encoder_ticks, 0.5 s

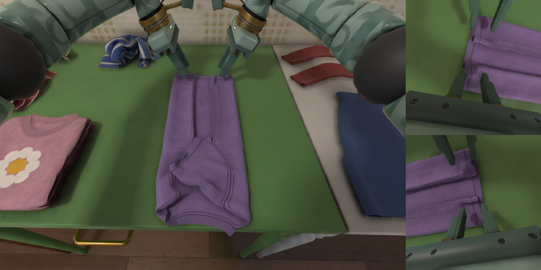R joints 112 6 -85 33 -103 101 -95, 723 -55 847, -1 41 -91, 100 1 -1, 30. L joints 114 7 -91 35 -95 97 -93, 723 54 850, 0 -42 -91, -100 1 0, 30. Torso joints 131. Base. Head 0 52. Camera 246 0 1152, 61 0 -79, 0 -100 0
3322,2117,1077,2429,880,3195,970,30,3342,2131,1011,2452,971,3152,987,30,131,0,0,2048,2049,2640

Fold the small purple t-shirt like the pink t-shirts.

3305,2147,1083,2496,876,3167,1014,36,3329,2139,1013,2472,969,3131,1005,36,131,0,0,2048,2049,2640
